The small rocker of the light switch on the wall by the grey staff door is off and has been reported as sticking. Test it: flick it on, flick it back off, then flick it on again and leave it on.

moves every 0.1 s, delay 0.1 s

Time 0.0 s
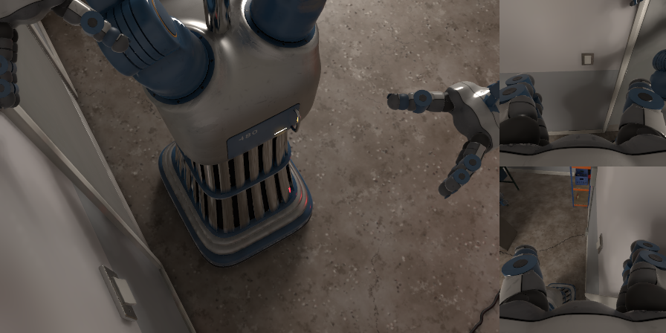C569 R441635334545550426414502449115t500428616i515570617m485570617e408647441 L560672325411507455454496589115t500572616i515429617m485429617e574628406

hold
Lt500494503i500503502m500503502
Lt500476508i499515506m500515506
Lt500451507i498531508m500531508
Lt500433494i497539506m500539506
Lt500438483i498536502m499536502
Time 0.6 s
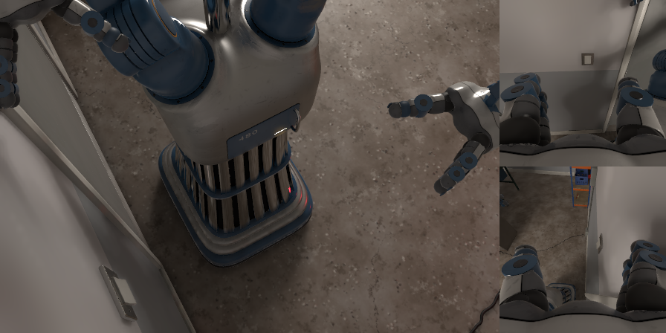C569 R441635334545550426414502449115t500428616i515570617m485570617e408647441 L560672325411507455454496589089t500552623i514440622m485440622e574628406

hold
Lt500483490i499509499m500508499
Lt500496497i500502499m500504499
Lt500501501i501503495m500504495
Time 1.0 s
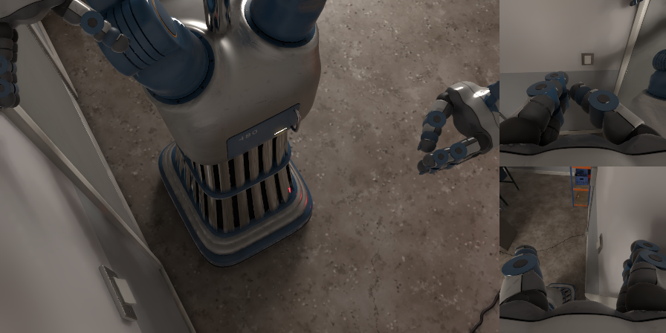C569 R441635334545550426414502449115t500428616i515570617m485570617e408647441 L560672325411507455454496589000t500494609i512473625m484473625e574628406

Lt500504503i502503485m500505484
Lt500505504i503499474m501500475
Lt500506504i502495476m501495477
Lm500492485
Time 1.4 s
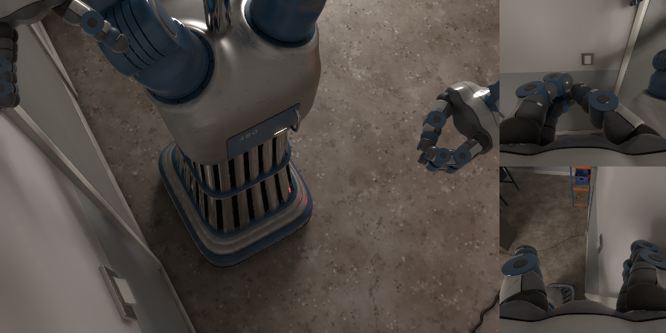C569 R441635334545550426414502449115t500428616i515570617m485570617e408647441 L560672325411507455454496589000t500497612i514479611m484480611e574628406

hold
Li500497497m500497497
Lm500498498
L494502497502500500500
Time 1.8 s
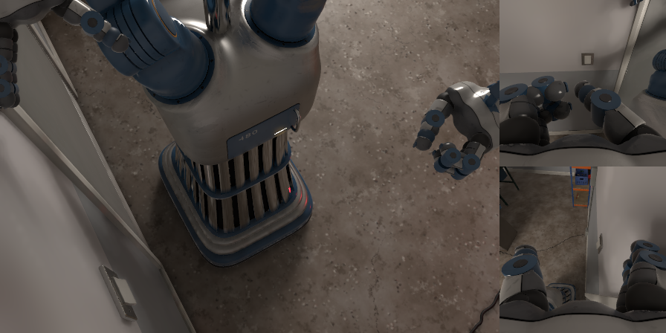C569 R441635334545550426414502449115t500428616i515570617m485570617e408647441 L560672325411507455454496589005t500501614i515473596m485474596e574628406

L484507492505501499500
L474511488508501499500m500499500
L467514484510501498500t500499500
L462516483512501498500
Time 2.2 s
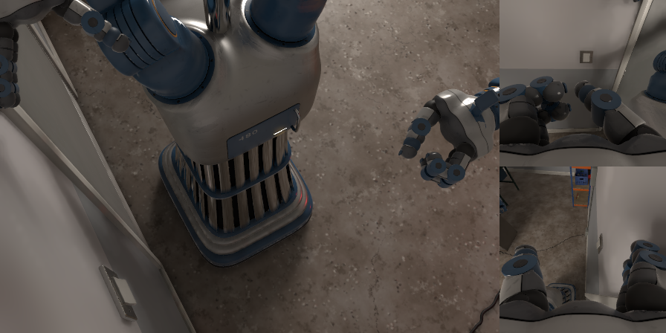C569 R441635334545550426414501449115t500428616i515570617m485570617e408647441 L553675322411511456455490589006t500501614i515472595m485473595e573628404

L459517482513501497500
L457518481513500497500
L456518481513499497500
L457518481513498497500t500501500
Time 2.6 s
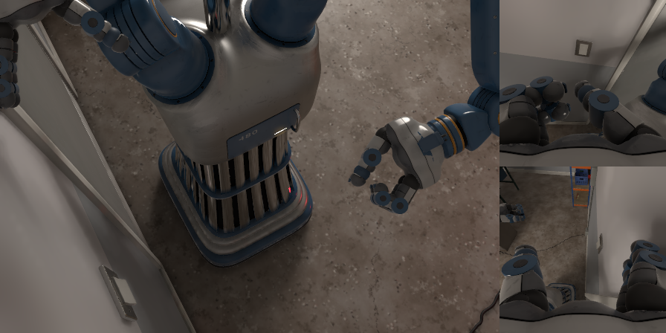C569 R441635334545550426414501449115t500428616i515570617m485570617e408647441 L535683314411522461456475586006t500500614i515472595m485472595e568627397

L457518482513498496500
L456518483513497496500
L456518483512496496500
L456518483512496496500t500499500
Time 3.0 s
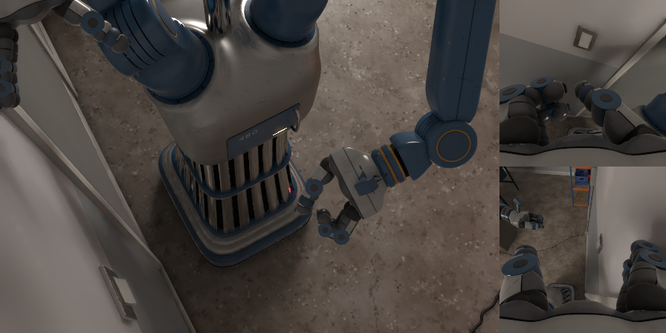C569 R441635334545550426414501449115t500428616i515570617m485570617e408647441 L516691306413534464452461578006t500501614i515472595m485472595e562628389

L456517483512495496500
L456517484511494496500e473502479
L456517484510493497500t500501500e471503480
L455518484510493497500t500501500
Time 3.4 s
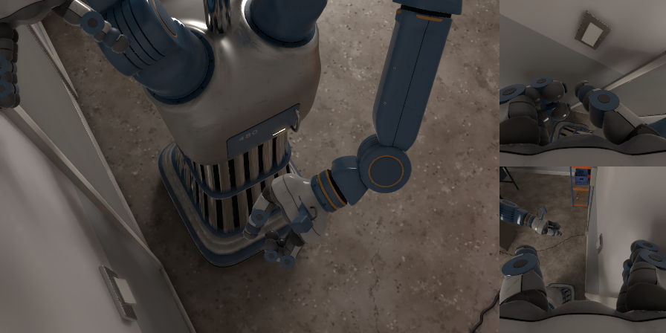C569 R441635334545550426414501449115t500428616i515570617m485570617e408647441 L496699298418545465444450567006t500500614i515472595m485472595e552629379

L456518485509492496500
L458517486508492497500t500499500
L462515487507492498500
L467513489506492498500
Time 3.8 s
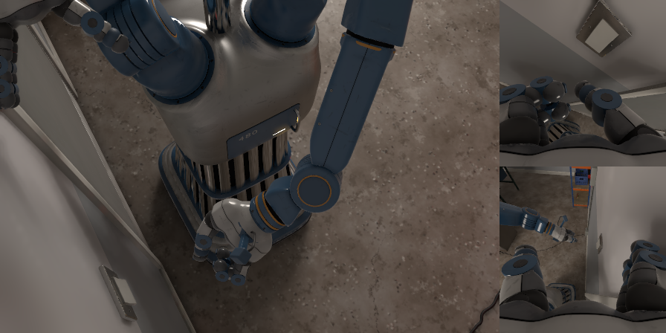C569 R441635334545550426414502449115t500428616i515570617m485570617e408647441 L476707291424554464435444552006t500501614i515472595m485472595e538632370

L473510492504494498500t500501500
L483506495502496499500t500501500
L494502498
L500500500t500499500
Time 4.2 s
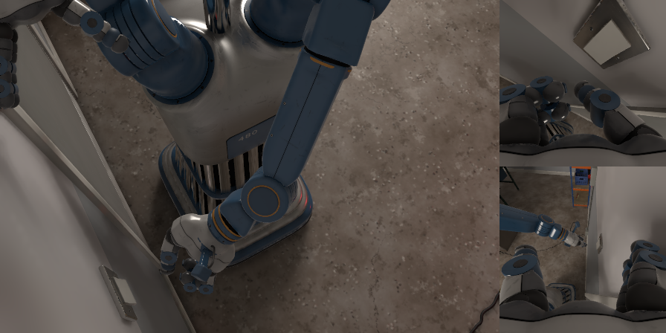C569 R441635334545550426414502449115t500428616i515570617m485570617e408647441 L465712288429559461430443542006t500501614i515472595m485472595e529635366

hold
hold
L493500497t500501500
L484502492t500501500
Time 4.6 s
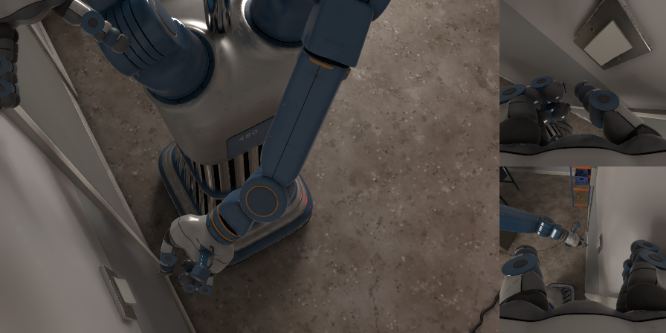C569 R441635334545550426414502449115t500428616i515570617m485570617e408647441 L465712288429559461430443542006t500500614i515472595m485472595e529635366

L479503489
L480501489t500500501
L484500492t500499500
L488500494
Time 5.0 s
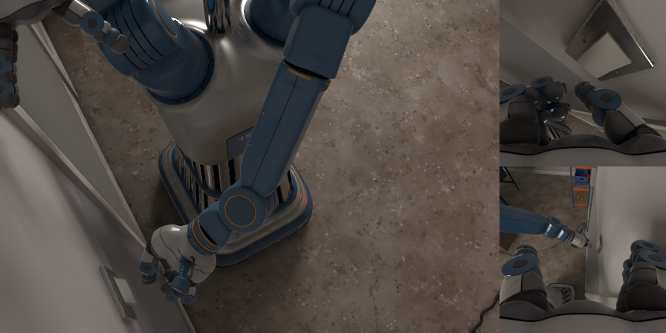C569 R441635334545550426414502449115t500428616i515570617m485570617e408647441 L456713283429559461430443542006t500501614i515472595m485472595e523638363

L490499494t500499500
L490500494
L497498499t500501501
L508495505
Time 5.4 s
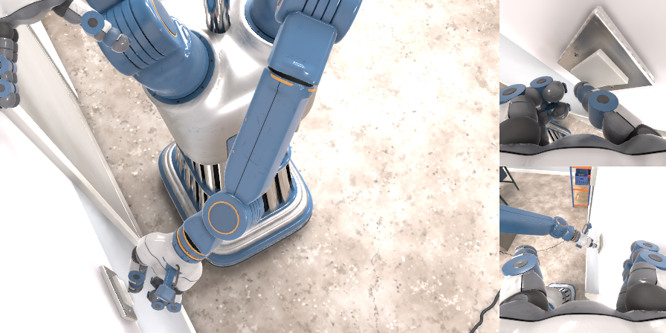C569 R441635334545550426414502449115t500428616i515570617m485570617e408647441 L452713281429559461430443542005t500499614i515472595m485472595e518641362

L513489507
L511481506
L506479503
L499483501
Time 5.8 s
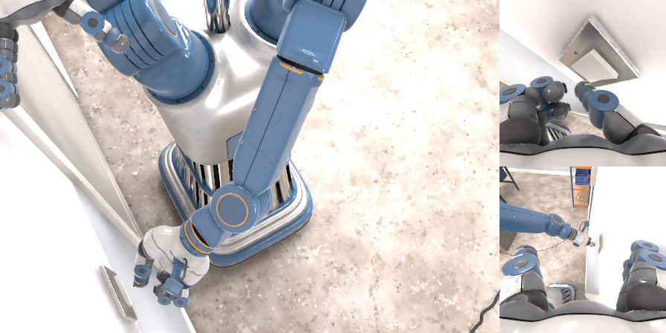C569 R442635334545550426414502449115t500428616i515570617m485570617e408647441 L456708283429558461430443542006t500501614i515472595m485472595e521636365

L497490499
L499496499
hold
hold
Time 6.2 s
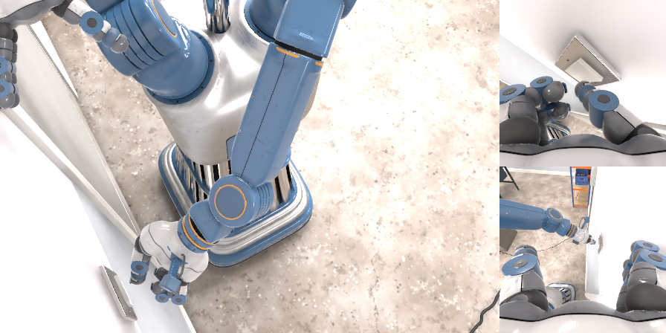C569 R441635334545550426414502449115t500428616i515570617m485570617e408647441 L455703283429559461430443542007t500501615i515472595m485472595e520634367

L499499500
L495499497
L491500495
L489501494
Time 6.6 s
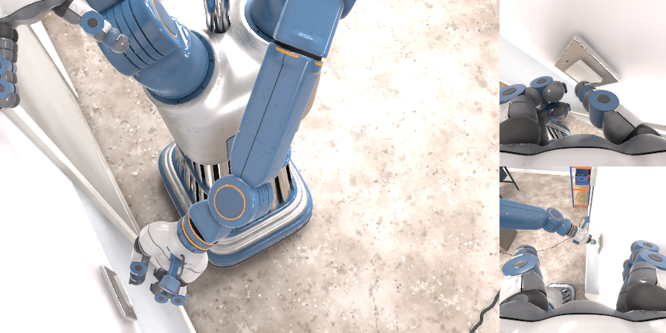C569 R441635334545550426414502449115t500428616i515570617m485570617e408647441 L455703282429558461430443542007t500501615i515472595m485472595e520635367

L491501495
L501502501
L510506506e506497502
L512514506e509499500
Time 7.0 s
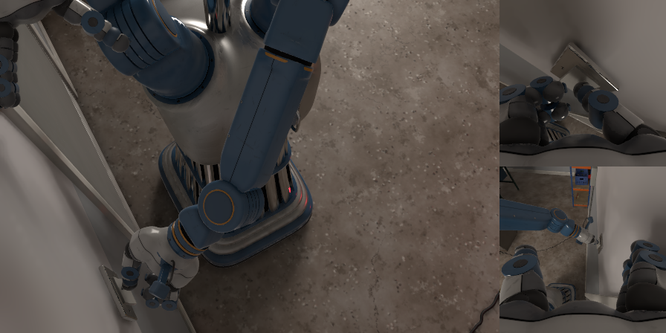C569 R441635334545550426414501449115t500428616i515570617m485570617e408647441 L452703281429559461430443542005t500500614i515472595m485472595e518636366

L509519505e510505495
L504519502e507508493
L499515500e503507493
L498508500e500504496
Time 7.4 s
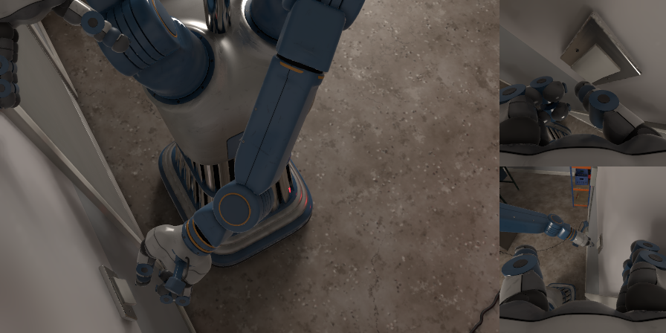C569 R442635334545550426414501449115t500428616i515570617m485570617e408647441 L456711283429558461430443542006t500501614i515472595m485472595e521638364

L499503500e500502499
hold
hold
L495499497
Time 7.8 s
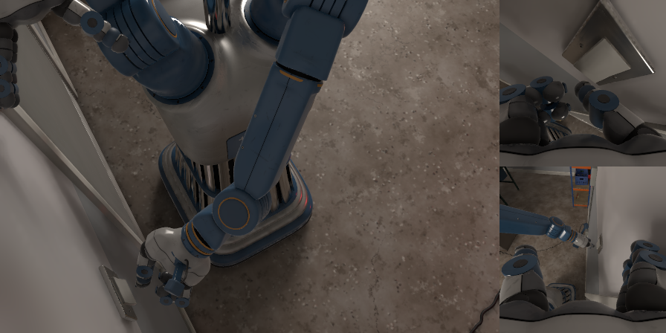C569 R441635334545550426414502449115t500428616i515570617m485570617e408647441 L455713283429559461430443542006t500501614i515472595m485472595e521639363

L490499495
L489500495
L491500496
L499500500
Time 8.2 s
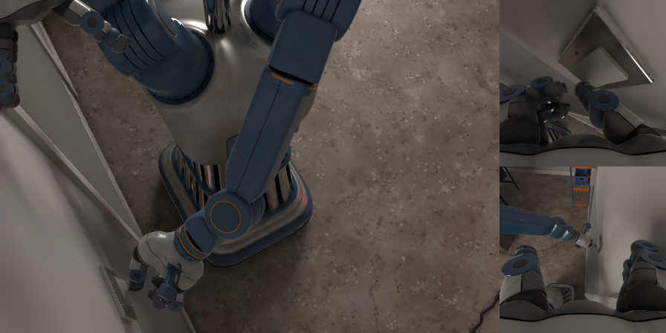C569 R441635334545550426414502449115t500428616i515570617m485570617e408647441 L452713281429559461430443542006t500501614i515472595m485472595e519640362

L507499503
L512500505
L513500507
L508500505
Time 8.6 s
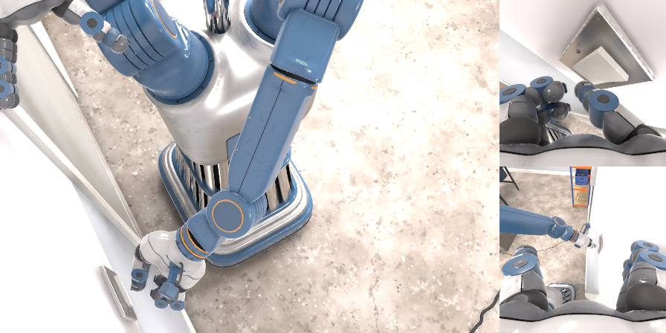C569 R441635334545550426414502449115t500428616i515570617m485570617e408647441 L454713282429559461430443542006t500501614i515472595m485472595e520639363

hold
hold
hold
hold
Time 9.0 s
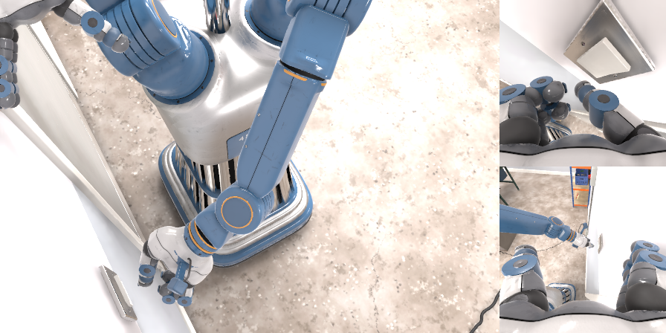C569 R441635334545550426414502449115t500428616i515570617m485570617e408647441 L456713283429559461430443542006t500501614i515472595m485472595e522639363

L511496507
L523493513
L533490518
L539489522
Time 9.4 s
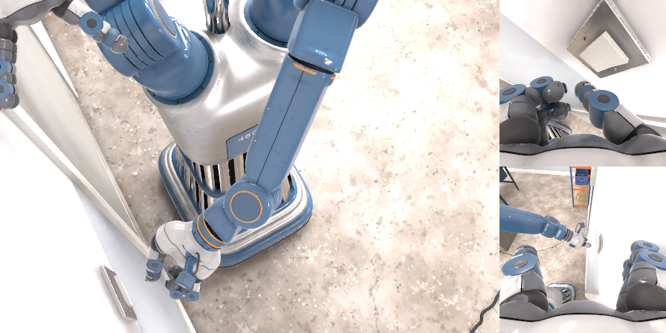C569 R441635334545550426414502449115t500428616i515570617m485570617e408647440 L461711286429559461430443542006t500501614i515472595m485472595e526636365

L542488524
L540488523
L532491518
L522494513
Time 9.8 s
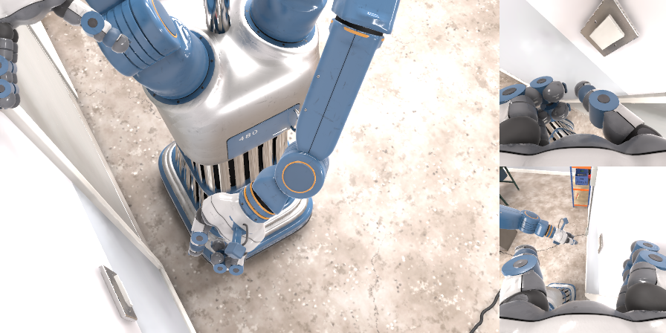C569 R441635334545550426414502449115t500428616i515570617m485570617e408647440 L479706296429558460430443542006t500501614i515472595m485472595e539628375

L511497507
hold
hold
hold
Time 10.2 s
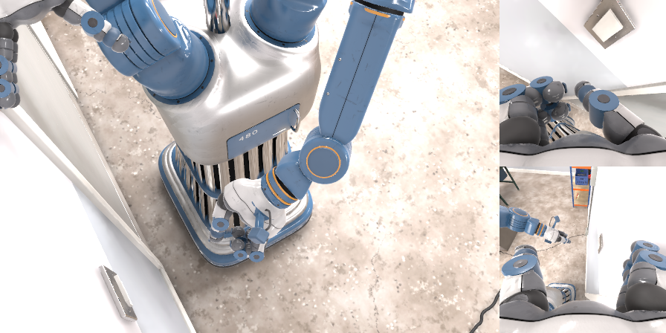C569 R441635334545550426414502449115t500428616i515570617m485570617e408647440 L485705299429559461430443542006t500501614i515472595m485472595e542626379

hold
Lt500510505i500497507m500497507
Lt500533510i500485520m500486520
Lt500552507i500468523m500468523
Lt500558498i500462515m500463515
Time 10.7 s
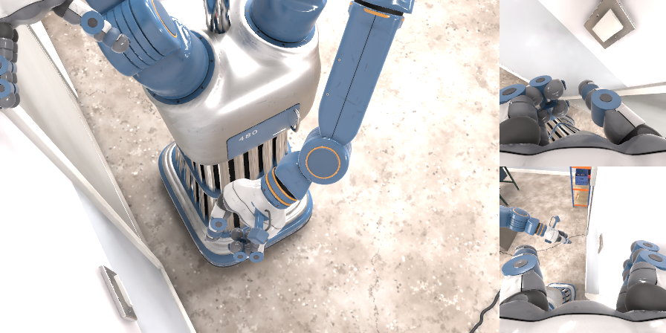C569 R441635334545550426414502449115t500428616i515570617m485570617e408647441 L485705299429559461430443542019t500511619i515469603m485469603e542626379

Li500472505
hold
Lt500514494i500493498m500492498
hold
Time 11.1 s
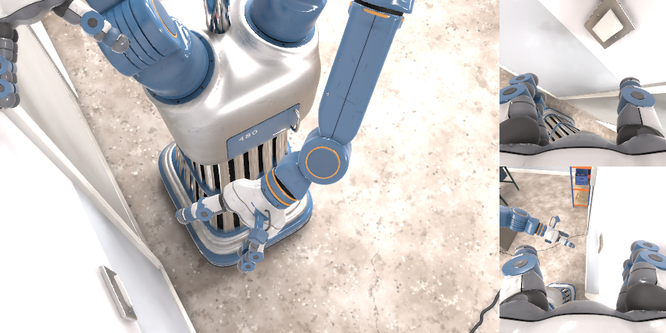C569 R441635334545550426414502449115t500428616i515570617m485570617e408647441 L485705299429559461430443542109t500564619i515433618m485434619e542626379

hold
hold
hold
hold
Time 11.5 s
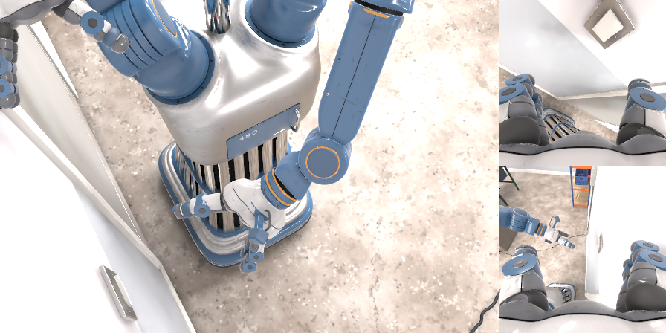C569 R441635334545550426414502449115t500428616i515570617m485570617e408647441 L485705299429559461430443542115t500572616i515430617m485430617e542626379

hold
hold
hold
hold
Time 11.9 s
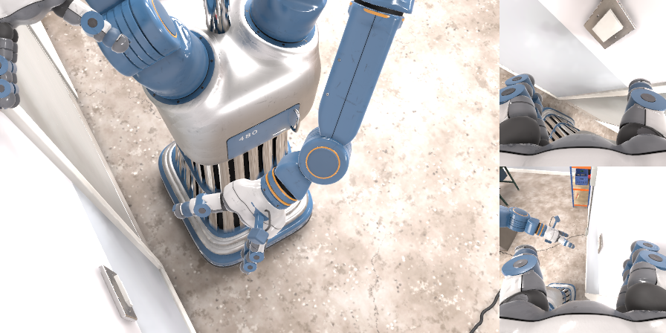C569 R441635334545550426414502449115t500428616i515570617m485570617e408647441 L485705299429559461430443542115t500572615i515430617m485429617e542626379

hold
hold
hold
hold
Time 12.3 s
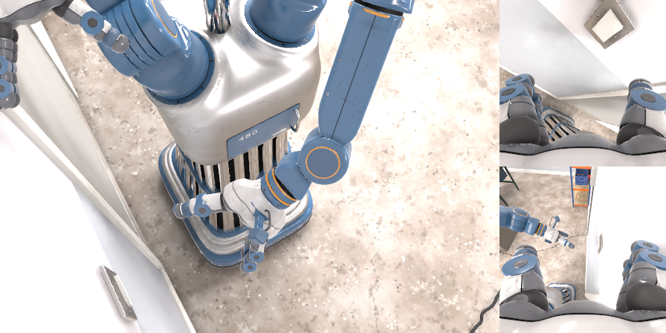C569 R441635334545550426414502449115t500428616i515570617m485570617e408647441 L485705299429559461430443542115t500572615i515430617m485429617e542626379

done
